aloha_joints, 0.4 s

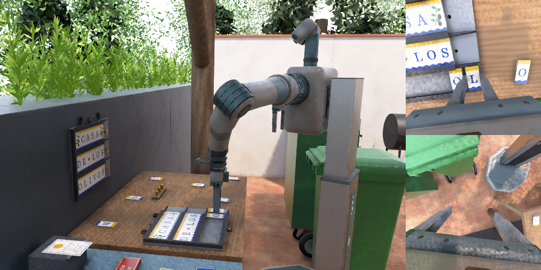R joints 90 88 -94 142 -93 87 -126, 345 -414 1036, 0 0 -100, 0 100 0, 128. L joints 61 91 -112 134 50 -55 -100, 256 466 826, 0 0 -100, 43 -90 0, 37. Torso joints 798. Base. Camera -401 1556 1367, 55 -82 -18, -83 -56 1
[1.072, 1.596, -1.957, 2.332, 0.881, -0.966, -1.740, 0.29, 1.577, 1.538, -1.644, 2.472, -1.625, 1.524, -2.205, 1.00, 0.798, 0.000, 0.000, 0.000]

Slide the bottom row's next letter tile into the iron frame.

[1.046, 1.684, -1.950, 2.281, 0.926, -0.889, -1.873, 0.00, 1.577, 1.537, -1.644, 2.471, -1.625, 1.524, -2.205, 1.00, 0.798, 0.000, 0.000, 0.000]
